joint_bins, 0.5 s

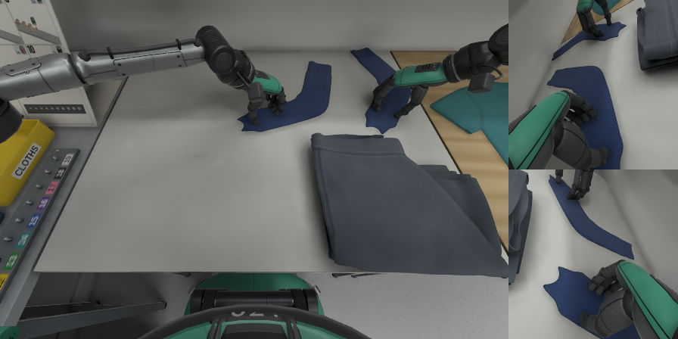R joints 53 56 -31 75 91 -75 -53, 578 -361 816, -1 0 -100, 57 82 0, 36, tips 15 21 124, 21 72 126, 4 72 125, -12 73 122, -28 75 109. L joints 95 29 -94 90 81 -45 5, 556 -31 816, 0 0 -100, -53 85 0, 51, tips 15 -14 124, 21 -80 125, 4 -80 125, -13 -80 122, -28 -82 110. Torso joints 182. Base. Head 0 48. Camera 161 0 1210, 51 0 -86, 0 -100 0

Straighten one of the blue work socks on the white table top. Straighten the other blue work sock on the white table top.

128 128 128 128 128 128 128 101 129 127 127 127 128 128 128 128 128 128 128 128 128 128 128 124 145 134 134 147 125 88 133 129 128 128 129 129 128 128 128 128 128 128 128 128 128 128 128 128 128 128 128 128
